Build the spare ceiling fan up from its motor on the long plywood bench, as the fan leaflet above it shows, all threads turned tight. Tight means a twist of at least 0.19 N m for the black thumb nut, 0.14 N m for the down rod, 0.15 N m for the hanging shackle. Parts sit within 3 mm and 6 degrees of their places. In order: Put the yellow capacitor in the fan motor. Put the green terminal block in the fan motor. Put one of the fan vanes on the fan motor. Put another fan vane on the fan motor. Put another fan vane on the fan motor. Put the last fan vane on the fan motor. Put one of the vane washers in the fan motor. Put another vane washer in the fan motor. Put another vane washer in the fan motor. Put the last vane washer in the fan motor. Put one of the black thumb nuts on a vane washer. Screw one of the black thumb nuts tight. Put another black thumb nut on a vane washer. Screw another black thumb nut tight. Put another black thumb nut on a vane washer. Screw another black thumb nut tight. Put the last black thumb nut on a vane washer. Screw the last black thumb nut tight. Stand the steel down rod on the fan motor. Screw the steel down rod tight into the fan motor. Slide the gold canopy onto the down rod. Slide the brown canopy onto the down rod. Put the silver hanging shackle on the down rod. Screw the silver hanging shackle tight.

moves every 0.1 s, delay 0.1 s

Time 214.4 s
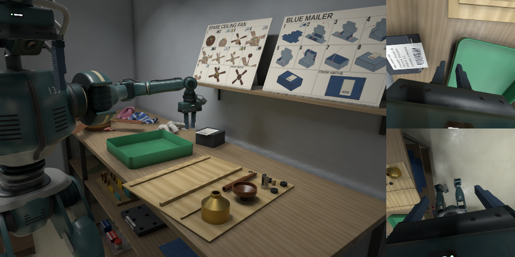C515 R430517360501600501432501427110e356475354 L500591574499600500415500447026e427542559

hold
hold
hold
hold
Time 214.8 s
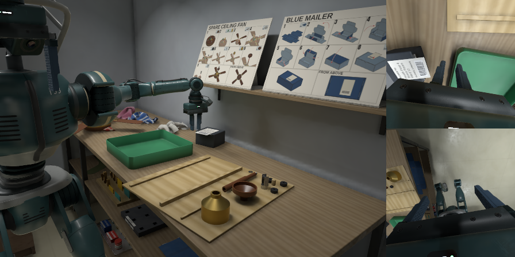C515 R429516359501600500431501428110e355475354 L502591573500600500415500447026e429542558

hold
hold
L502500498
L511500487500501500500
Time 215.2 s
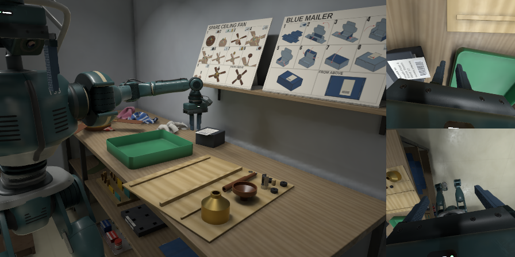C515 R429517359501600500431501428110e355475354 L502591572500600500415500447026e429542558

L523500474500502500506
L534500463500503500500
L540500456500503500500
L542500453500503500500
